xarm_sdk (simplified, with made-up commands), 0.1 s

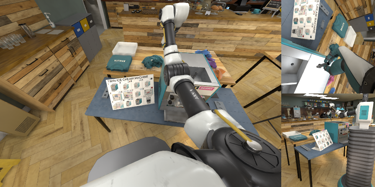R 606 -454 1214, -6 -56 -82, 70 57 -44, 6, tips 16 35 124, 24 56 125, 6 55 125, -10 43 56, -22 42 51. Base. Head -20 52. Camera 64 -31 1544, 58 -21 -79, -34 -94 0
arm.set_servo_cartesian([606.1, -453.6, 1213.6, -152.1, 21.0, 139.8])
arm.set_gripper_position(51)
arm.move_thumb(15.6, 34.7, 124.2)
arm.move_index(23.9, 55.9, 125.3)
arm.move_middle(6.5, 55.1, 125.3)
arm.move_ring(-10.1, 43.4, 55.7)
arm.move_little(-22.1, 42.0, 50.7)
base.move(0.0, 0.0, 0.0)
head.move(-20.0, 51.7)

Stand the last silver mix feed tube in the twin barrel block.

arm.set_servo_cartesian([601.5, -455.2, 1216.9, -158.8, 19.2, 130.1])
arm.set_gripper_position(0)
arm.move_thumb(14.7, 45.7, 120.9)
arm.move_index(23.0, 52.7, 124.3)
arm.move_middle(5.4, 47.7, 121.5)
arm.move_ring(-10.2, 43.0, 55.6)
arm.move_little(-21.4, 41.2, 51.4)
base.move(-0.1, 0.0, 0.0)
